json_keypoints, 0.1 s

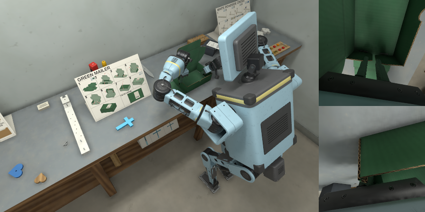R 529 -120 27, 55 0 -84, 0 100 0, 9. L 533 116 74, 3 0 -100, -100 9 -3, 23. Base. Camera -228 816 1053, 51 -35 -78, -57 -82 0
{"right": {"points": [463.7, -120.5, 127.2, 529.5, -134.7, 26.8, 529.4, -105.4, 26.9]}, "left": {"points": [528.8, 116.5, 193.7, 511.3, 118.2, 73.1, 554.0, 114.2, 74.5]}, "base": [0.0, 0.0, 0.000]}

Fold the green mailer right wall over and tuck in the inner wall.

{"right": {"points": [466.5, -116.0, 99.1, 532.5, -133.1, -0.7, 532.3, -104.4, -1.6]}, "left": {"points": [534.1, 117.4, 172.4, 511.3, 119.6, 52.4, 556.9, 115.2, 52.4]}, "base": [0.0, -0.1, 0.000]}
